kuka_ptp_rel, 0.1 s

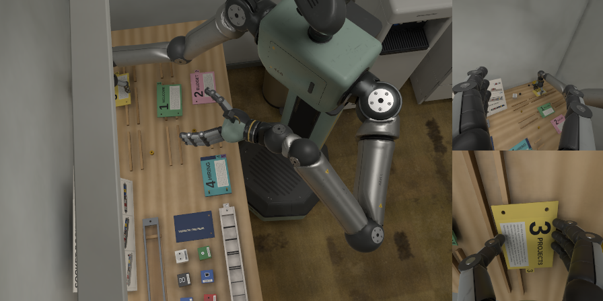R joints 22 28 46 45 -24 -88 11, 410 -647 29, -11 10 -99, 76 -63 -15, 80, tips 0 -48 145, 23 49 147, 0 49 147, -23 49 147. L joints 73 36 -50 138 -50 -18 -160, 423 -109 622, 31 -92 -24, -94 -33 4, 126, tips 0 76 145, 23 -74 147, 0 -74 147, -23 -74 147. Torso joints 906. Base. Camera 744 288 1758, -24 -23 -94, -67 74 -1

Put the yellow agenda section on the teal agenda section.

R: PTP_REL {A1 -0.10, A2 -0.25, A3 0.58, A4 1.25, A5 -0.36, A6 -1.09, A7 0.05}
R: GRIP(65.1)
R: SET_index({index_x 0.0, index_y -1.5, index_z -0.1})
R: SET_middle({middle_x 0.0, middle_y -1.5, middle_z 0.0})
L: PTP_REL {A1 -0.01, A2 0.04, A3 0.02, A4 0.05, A5 0.00, A6 0.00, A7 0.02}
